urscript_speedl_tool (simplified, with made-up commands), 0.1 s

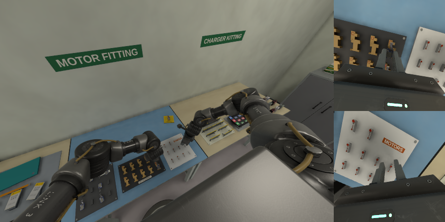R 120 758 425, -22 97 10, 41 0 91, 26. L -94 760 318, -14 95 27, 90 1 44, 18. Base. Camera 797, 0 71 70, 100 0 0

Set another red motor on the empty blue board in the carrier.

right: speedl(in_tool([-0.001, 0.001, 0.004, 0.00, 0.00, 0.00]), a=5)
right: rq_move(195)
left: speedl(in_tool([0.003, 0.012, -0.001, 0.00, 0.00, 0.00]), a=5)
left: rq_move(218)
set_base([0.000, 0.000, 0.00])
